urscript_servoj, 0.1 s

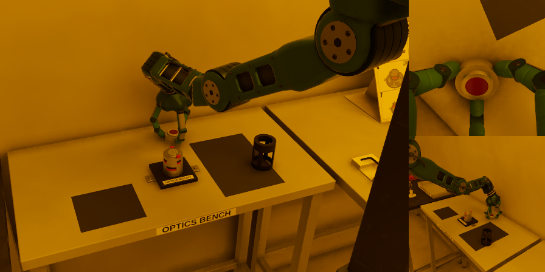R joints -8 48 38 -39 -76 -100, 641 8 869, 0 0 -100, -42 91 0, 47, tips 0 -31 153, 27 16 153, -29 17 153. Torso joints 721. Camera -366 560 1601, 70 -46 -54, -53 -85 4
servoj([-0.1342, 0.8393, 0.6591, -0.6866, -1.3237, -1.7509])
rq_move(173)
set_thumb([0.000, -0.031, 0.153])
set_index([0.027, 0.016, 0.153])
set_middle([-0.029, 0.017, 0.153])
set_torso([0.721])

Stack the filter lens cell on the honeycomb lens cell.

servoj([-0.1343, 0.8399, 0.6559, -0.6866, -1.3212, -1.7496])
rq_move(201)
set_thumb([0.000, -0.027, 0.151])
set_index([0.023, 0.014, 0.151])
set_middle([-0.024, 0.014, 0.151])
